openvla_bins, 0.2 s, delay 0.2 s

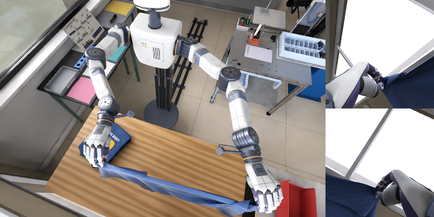R -223 200 611, 1 99 16, -18 16 -97, 0, tips 17 42 122, 21 57 126, 4 57 125, -12 52 122, -28 54 109. L 321 320 542, 18 97 17, 4 -18 98, 0, tips 16 -44 121, 21 -58 125, 4 -57 124, -12 -54 122, -28 -56 109. Base. Camera 1333, -1 -48 -88

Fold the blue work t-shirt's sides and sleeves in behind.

128 128 128 128 128 128 0 128 128 128 128 128 128 128 128 128 128 128 128 128 128 128 128 128 128 128 128 128 0 128 128 128 128 128 128 128 128 128 128 128 128 128 128 128 128 128 128
